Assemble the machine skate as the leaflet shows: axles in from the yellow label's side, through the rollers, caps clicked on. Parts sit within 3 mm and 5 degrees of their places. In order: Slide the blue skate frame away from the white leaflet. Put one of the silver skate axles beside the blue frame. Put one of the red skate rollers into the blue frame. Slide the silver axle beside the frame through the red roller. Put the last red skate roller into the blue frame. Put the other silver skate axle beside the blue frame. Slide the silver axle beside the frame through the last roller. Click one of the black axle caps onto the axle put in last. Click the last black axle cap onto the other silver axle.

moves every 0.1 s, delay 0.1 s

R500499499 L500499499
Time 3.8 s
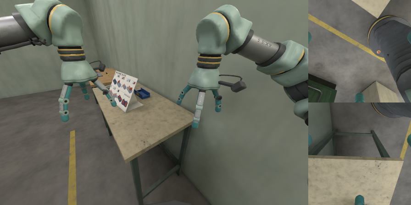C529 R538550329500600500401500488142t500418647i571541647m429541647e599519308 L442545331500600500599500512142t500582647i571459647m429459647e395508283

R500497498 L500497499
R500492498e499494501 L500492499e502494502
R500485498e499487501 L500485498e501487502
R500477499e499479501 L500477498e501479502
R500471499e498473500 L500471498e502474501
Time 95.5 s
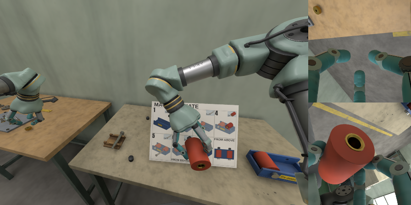C529 R538568304557574463579439500039t500440646i510506644m490505644e565501309 L347579349447585501585553500032t500523646i521488646m480488646e374527276

B482429476
B482430477
B482431477
B483433477
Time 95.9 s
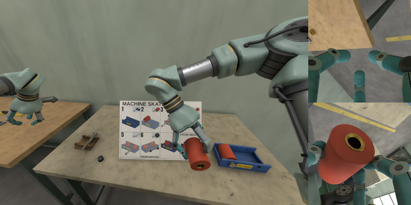C529 R538568304557574463579439500039t500440646i510506644m490505644e564501309 L346579348447585501585553500032t500523646i521488646m480488646e373527276

B484435478
B485439479
B486444481
B487449483
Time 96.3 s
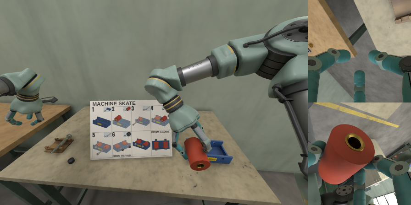C529 R537568305557574463579439500039t500440646i510506644m490506644e564501309 L346579349447585501585553500032t500523646i521488646m480488646e374527276

B489455485
B491461487
B492469489
B494476492
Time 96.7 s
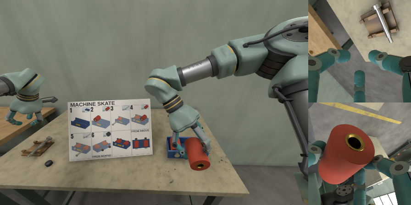C529 R537568305557574463579439500039t500440646i510506644m490506644e565501309 L346578349447585501585553500032t500523646i521488646m480488646e375527277

B496484495
B498492498
hold
hold
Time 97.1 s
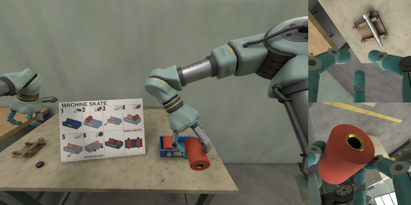C529 R537569305557574463579439500039t500440646i510506644m490506644e567501309 L346578349447585501585553500032t500523646i521488646m480488646e377527277

hold
hold
hold
hold
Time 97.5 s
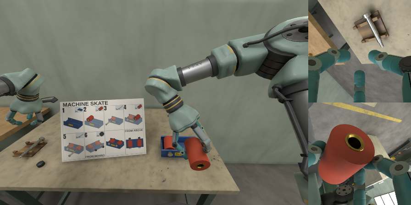C529 R538568305557574463579439500039t500440646i510506644m490505644e569501309 L347579349447585501585553500032t500523646i521488646m480488646e378527277

hold
Rm499493499
hold
hold
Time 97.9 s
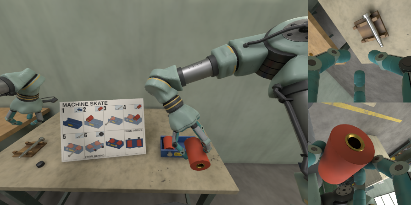C529 R538568305557574463579439500039t500440646i510506644m490506644e568501309 L346579349447585501585553500032t500523646i521488646m480488646e378527277

hold
R505505510500500501500 L500512497
R509513523499500502500 L497527496
R514523539 L493544494500499500500
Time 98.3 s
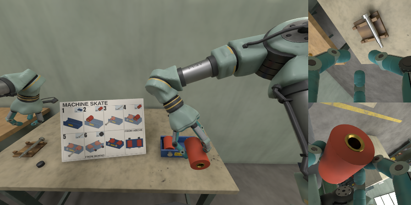C529 R538569307556574463579439500039t500440646i510506644m490506644e568501309 L346581349447585501585553500032t500523646i521488646m480488646e378527277

R518530549498500503500 L492550494
R520533555 L494546494
R521534556499500503500 L496535494
R521532554499500503500 L499519496500500500500
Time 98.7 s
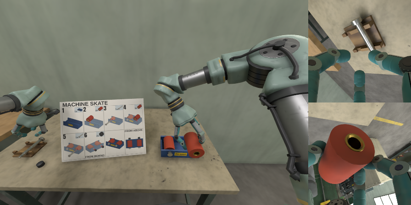C529 R544580324554574461581441501039t500440646i510506644m490506644e569508313 L344598347447585500585553500032t500523646i521488646m480488646e374536276

R520531550499499503500e495534520
R517526543e494532518
R514522536500499502500 L501498498
R511516528500500502500
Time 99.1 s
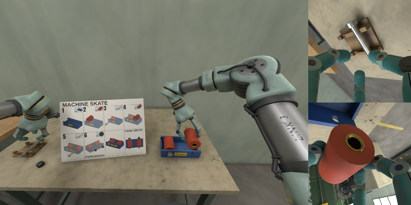C529 R550591341552575460583444502039t500440646i510506644m490506644e568518320 L343602346447585500585553500032t500523646i521488646m480488646e373538276

R508512522500500502500
R505507513
Re497510504
hold
